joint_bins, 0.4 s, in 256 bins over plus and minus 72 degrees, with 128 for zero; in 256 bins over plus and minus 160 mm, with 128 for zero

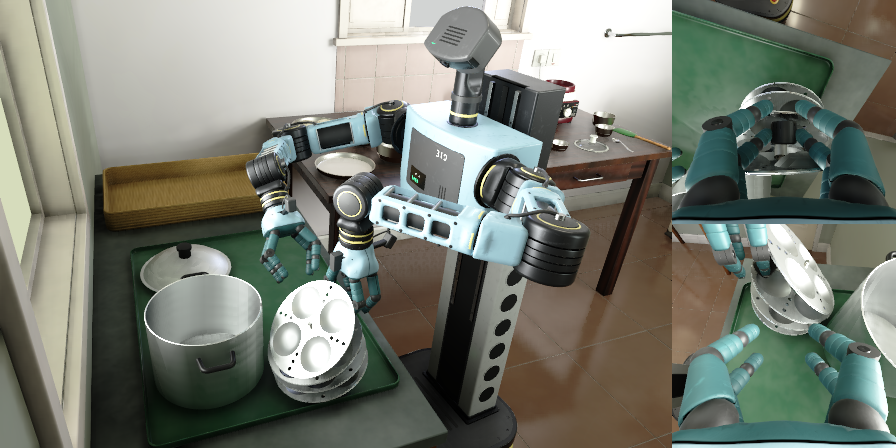R joints 74 28 -72 94 -80 59 -123, 485 73 155, 0 74 -68, 100 0 0, 50, tips 19 -33 131, 19 33 131, -19 33 131, -19 -33 131. L joints 106 56 -98 113 -80 92 154, 436 213 153, 0 0 -100, -14 99 0, 22, tips 19 19 131, 19 -19 131, -19 -20 131, -19 20 131. Torso joints 588. Base. Camera 848 902 767, -42 -77 -49, -89 45 4

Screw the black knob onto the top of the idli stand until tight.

128 128 128 128 128 128 128 114 128 128 128 128 128 128 128 128 128 128 128 128 128 129 128 131 128 128 129 50 128 128 128 128 128 128 128 129 128 128 128 128 128 128 128 128
